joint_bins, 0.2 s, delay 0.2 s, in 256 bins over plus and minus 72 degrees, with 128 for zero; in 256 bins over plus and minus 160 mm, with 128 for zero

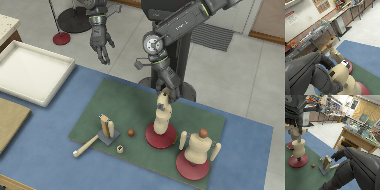R joints 140 71 -122 135 -97 59 -106, 432 -190 345, 0 31 -95, 100 0 0, 77, tips 13 -5 105, 20 84 106, 6 84 105, -8 33 55, -18 33 50. L joints 130 2 -131 88 101 -78 137, 563 48 308, 16 -8 -98, -45 -89 0, 40, tips 12 -10 105, 19 -64 105, 5 -62 106, -8 -35 47, -18 -35 42. Torso joints 752. Base. Camera 1163 92 1149, -57 -12 -81, -20 98 0

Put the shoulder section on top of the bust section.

128 128 128 128 128 128 128 242 128 128 128 128 128 128 128 128 128 128 128 128 128 128 128 127 128 128 128 127 129 129 81 128 128 128 128 128 128 128 128 128 128 128 128 128 128 128 128 128 128 128
